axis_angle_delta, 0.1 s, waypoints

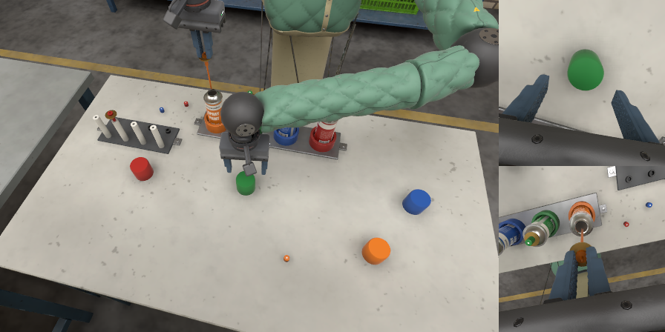R 564 -291 282, 0 0 -100, -15 -99 0, 13. L 773 -175 93, 0 0 -100, 0 -100 0, 78. Base. Camera 1180 -114 764, -52 -7 -85, -9 100 -3

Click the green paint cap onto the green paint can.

right position: 0.0 -0.1 0.0; rotation: 0.19 -0.98 0.06 0.4; gripper: 0.0
left position: 0.4 0.1 -0.3; rotation: -0.49 -0.87 -0.05 0.6
base: 0.0 0.0 0.0
